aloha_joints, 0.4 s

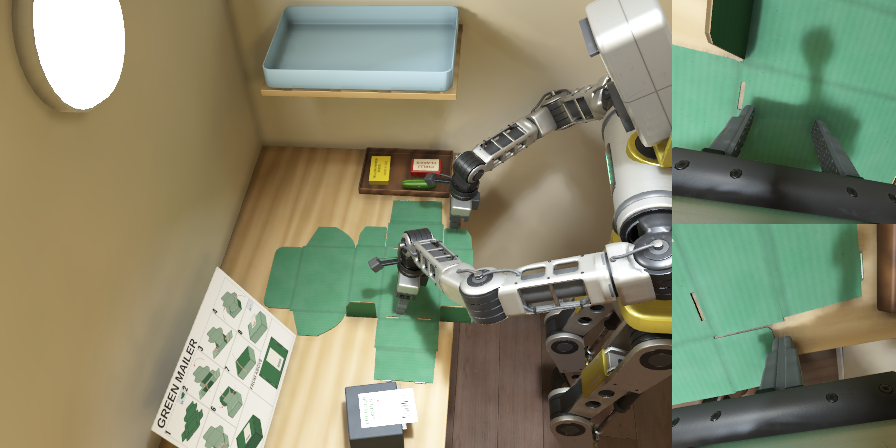R joints 22 44 -47 104 39 -82 43, 398 -234 16, 15 -1 -99, 1 -100 1, 0. L joints 70 5 -106 61 68 -60 67, 513 9 16, 21 0 -98, 1 -100 0, 66. Torso joints 456. Base. Camera 374 1007 1421, 18 -65 -74, -98 -15 -11
[1.218, 0.081, -1.846, 1.058, 1.184, -1.055, 1.171, 0.60, 0.388, 0.763, -0.819, 1.818, 0.684, -1.431, 0.748, 0.00, 0.456, 0.000, 0.000, 0.000]

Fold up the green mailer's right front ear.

[1.195, 0.066, -1.852, 1.016, 1.181, -1.031, 1.158, 0.60, 0.422, 0.762, -0.802, 1.885, 0.727, -1.512, 0.770, 0.00, 0.455, 0.000, 0.000, 0.000]
